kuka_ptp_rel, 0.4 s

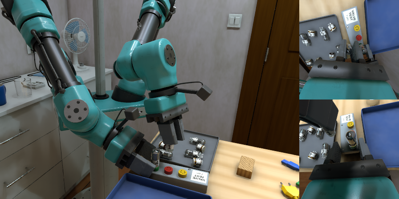R joints 1 48 89 96 29 -139, 745 -88 923, 64 65 -41, 72 -70 0, 49. L joints -28 54 80 -46 50 -104, 752 -37 985, 34 13 -93, 34 -94 -1, 18. Camera 1161 -317 1253, -84 43 -34, 45 89 4

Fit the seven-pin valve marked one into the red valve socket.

R: GRIP(39.3)
L: PTP_REL {A1 -0.69, A2 0.35, A3 -0.61, A4 0.54, A5 -0.72, A6 -2.41}
L: GRIP(0.0)
